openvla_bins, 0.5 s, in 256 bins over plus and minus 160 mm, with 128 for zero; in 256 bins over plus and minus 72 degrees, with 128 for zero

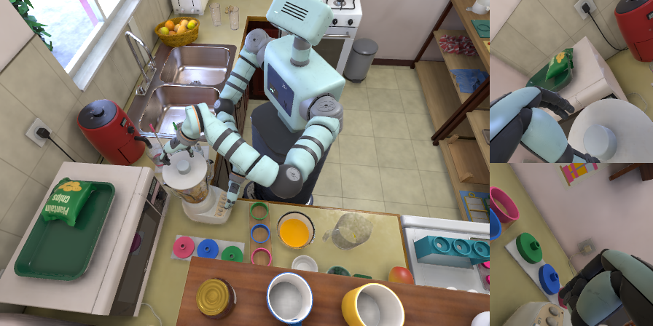R -66 180 1067, -30 71 64, -22 60 -77, 0, tips 17 37 68, 15 39 104, 6 36 63. L -213 -17 849, 4 50 86, 96 -25 10, 65, tips 12 0 104, 18 -77 105, 4 -78 105. Base. Camera 2026, -5 -52 -85

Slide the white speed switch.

125 132 136 128 128 129 2 128 128 128 128 128 128 128 128 128 128 128 128 128 128 128 203 128 128 128 128 128 128 128 128 128 128 128 128
